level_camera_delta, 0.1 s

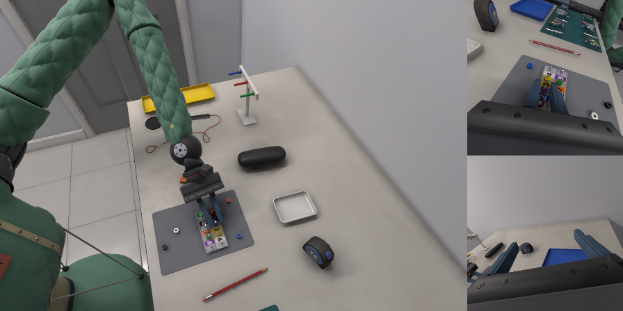R 137 475 -100, 73 15 67, 66 11 -74, 110. L -57 683 296, 38 53 -76, -89 0 -45, 19. Camera 710, -1 80 60, 100 1 0

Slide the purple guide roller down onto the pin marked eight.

R500500500500500500500 L499502501500500500500
